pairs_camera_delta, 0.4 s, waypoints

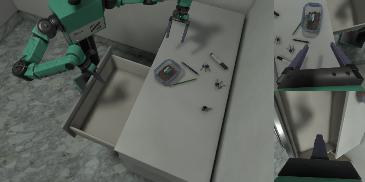R -190 -51 1068, 47 56 68, 75 15 -64, 0. L 217 -301 1092, -12 78 62, -87 -39 31, 80. Camera 1208, 0 -45 -89

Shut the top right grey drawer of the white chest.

R: position x=-166 y=+12 z=+10 rotation rx=-0.6 ry=-6.2 rz=-1.7 | L: position x=-1 y=+0 z=+0 rotation rx=+0.0 ry=+0.1 rz=+0.1
